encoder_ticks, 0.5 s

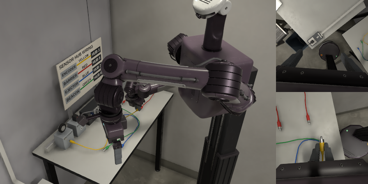R joints -33 17 11 117 31 -104 109, 225 -412 109, -27 -21 -94, -60 80 0, 12. L joints 138 30 -129 85 -84 41 133, 527 228 500, 0 0 -100, 0 -100 0, 110. Torso joints 926. Base. Camera 652 844 1146, -26 -78 -57, -95 32 0
1676,2239,2170,3379,2401,870,3289,12,3616,2388,581,3016,1094,2510,3563,110,926,0,0,2048

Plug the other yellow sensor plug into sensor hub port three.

1712,2262,2175,3378,2316,906,3133,0,3616,2388,581,3017,1094,2510,3564,110,926,0,0,2048
